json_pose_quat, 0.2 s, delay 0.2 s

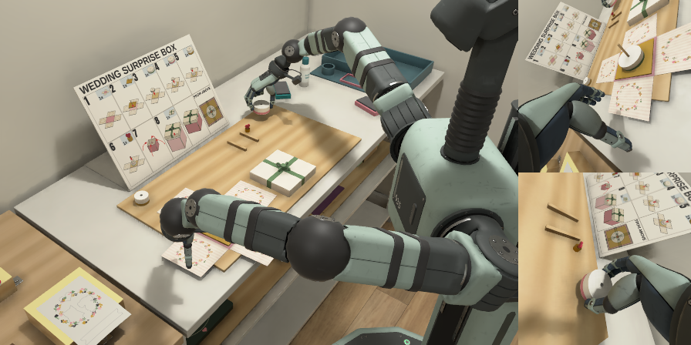R 375 -670 52, 1 -1 -100, 100 9 0, 47, tips 13 8 105, 20 69 105, 5 68 105, -8 34 50. L 577 -29 92, 0 0 -100, -25 97 0, 81, tips 13 10 103, 18 -89 104, 3 -89 105, -11 -90 102. Base. Camera 468 718 880, -5 -78 -62, -100 6 1
{"right": {"position": [0.375, -0.670, 0.052], "rotation": [0.004, 0.675, 0.738, 0.000], "gripper": 0.047, "thumb": [0.013, 0.008, 0.105], "index": [0.020, 0.069, 0.105], "middle": [0.005, 0.068, 0.105], "ring": [-0.008, 0.034, 0.050]}, "left": {"position": [0.577, -0.029, 0.092], "rotation": [0.002, -0.126, 0.992, 0.001], "gripper": 0.081, "thumb": [0.013, 0.010, 0.103], "index": [0.018, -0.089, 0.104], "middle": [0.003, -0.089, 0.105], "ring": [-0.011, -0.090, 0.102]}, "base": [0.000, 0.000, 0.000]}

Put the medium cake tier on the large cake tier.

{"right": {"position": [0.384, -0.629, 0.109], "rotation": [0.004, 0.657, 0.754, 0.000], "gripper": 0.033, "thumb": [0.014, 0.016, 0.104], "index": [0.019, 0.065, 0.105], "middle": [0.005, 0.064, 0.104], "ring": [-0.008, 0.035, 0.049]}, "left": {"position": [0.577, -0.028, 0.092], "rotation": [0.002, -0.126, 0.992, 0.000]}}
